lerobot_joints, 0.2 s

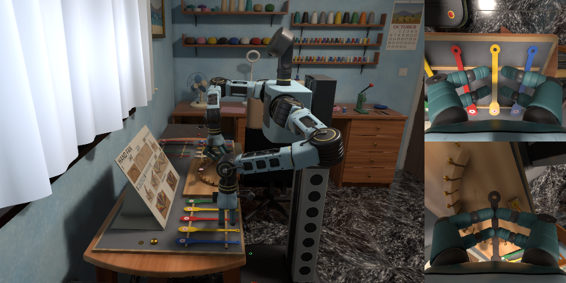R joints 94 19 -106 111 93 -72 -61, 339 4 95, -8 3 -100, -88 47 9, 1, tips 19 -9 108, 19 8 108, -19 9 108, -19 -9 108. L joints 105 110 -125 120 75 -75 -76, 297 460 45, 0 0 -100, 0 100 0, 14, tips 19 15 109, 19 -15 109, -19 -15 109, -19 15 109. Torso joints 683. Base. Camera 320 1376 662, 3 -95 -32, -100 -3 1
{"right_j1.pos": 93.8, "right_j2.pos": 18.9, "right_j3.pos": -106.3, "right_j4.pos": 111.2, "right_j5.pos": 92.7, "right_j6.pos": -72.5, "right_j7.pos": -61.2, "right_grip.pos": 1, "right_thumb_x.pos": 18.6, "right_thumb_y.pos": -9.2, "right_thumb_z.pos": 107.8, "right_index_x.pos": 18.6, "right_index_y.pos": 8.1, "right_index_z.pos": 108.0, "right_middle_x.pos": -18.6, "right_middle_y.pos": 9.0, "right_middle_z.pos": 108.2, "right_ring_x.pos": -18.6, "right_ring_y.pos": -9.2, "right_ring_z.pos": 108.3, "left_j1.pos": 105.2, "left_j2.pos": 109.9, "left_j3.pos": -125.0, "left_j4.pos": 120.1, "left_j5.pos": 74.7, "left_j6.pos": -74.8, "left_j7.pos": -76.0, "left_grip.pos": 13, "left_thumb_x.pos": 18.6, "left_thumb_y.pos": 15.1, "left_thumb_z.pos": 109.1, "left_index_x.pos": 18.6, "left_index_y.pos": -15.4, "left_index_z.pos": 109.0, "left_middle_x.pos": -18.6, "left_middle_y.pos": -15.4, "left_middle_z.pos": 109.0, "left_ring_x.pos": -18.6, "left_ring_y.pos": 15.2, "left_ring_z.pos": 109.0, "t1.pos": 683.5, "forward.pos": 0.0, "left.pos": 0.0, "turn_left.pos": 0.0}

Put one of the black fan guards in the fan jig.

{"right_j1.pos": 92.5, "right_j2.pos": 8.8, "right_j3.pos": -105.1, "right_j4.pos": 107.1, "right_j5.pos": 93.6, "right_j6.pos": -72.5, "right_j7.pos": -62.8, "right_grip.pos": 0, "right_thumb_x.pos": 18.6, "right_thumb_y.pos": -8.1, "right_thumb_z.pos": 107.0, "right_index_x.pos": 18.6, "right_index_y.pos": 4.9, "right_index_z.pos": 105.7, "right_middle_x.pos": -18.6, "right_middle_y.pos": 4.6, "right_middle_z.pos": 105.2, "right_ring_x.pos": -18.6, "right_ring_y.pos": -4.3, "right_ring_z.pos": 105.3, "left_j1.pos": 105.1, "left_j2.pos": 109.8, "left_j3.pos": -125.3, "left_j4.pos": 120.0, "left_j5.pos": 74.6, "left_j6.pos": -74.5, "left_j7.pos": -75.9, "left_grip.pos": 13, "left_thumb_x.pos": 18.6, "left_thumb_y.pos": 14.6, "left_thumb_z.pos": 109.2, "left_index_x.pos": 18.6, "left_index_y.pos": -15.8, "left_index_z.pos": 109.2, "left_middle_x.pos": -18.6, "left_middle_y.pos": -15.8, "left_middle_z.pos": 109.1, "left_ring_x.pos": -18.6, "left_ring_y.pos": 15.6, "left_ring_z.pos": 109.1, "t1.pos": 685.1, "forward.pos": 0.0, "left.pos": -0.1, "turn_left.pos": 0.0}
